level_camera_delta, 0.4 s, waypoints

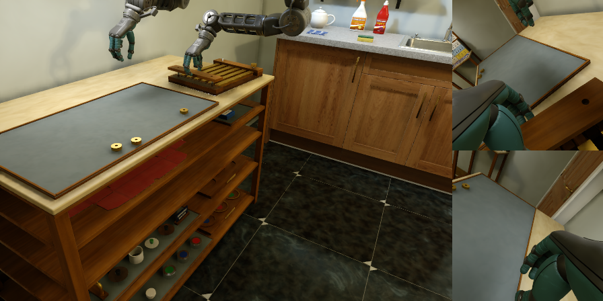R -372 319 1239, 0 100 0, -62 0 -79, 26, tips 15 27 124, 24 67 125, 6 67 125, -10 40 66. L -122 398 1357, -2 100 0, 59 1 81, 46, tips 15 -9 124, 24 -70 126, 7 -71 125, -10 -43 56. Base. Camera 1295, 2 50 87, 100 -5 0

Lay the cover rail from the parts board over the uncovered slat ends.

R501500500500500500501i500500500m500499500r500500499 L503510499501498502485t501476497i498512497m499512496r500500500
